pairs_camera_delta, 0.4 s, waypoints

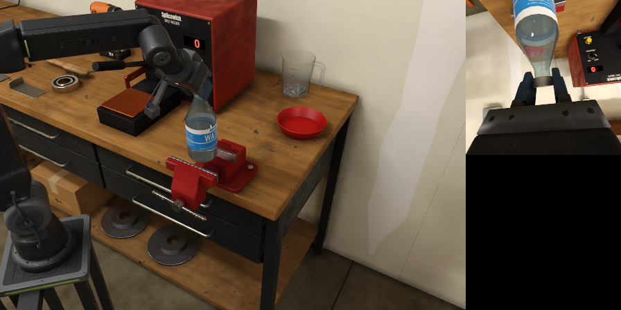R -77 -148 905, 33 26 91, -86 -32 40, 31. Camera 767, 0 -78 -62

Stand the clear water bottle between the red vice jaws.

position x=+0 y=+6 z=+6 rotation rx=-0.2 ry=+0.2 rz=+0.4 grip=-13
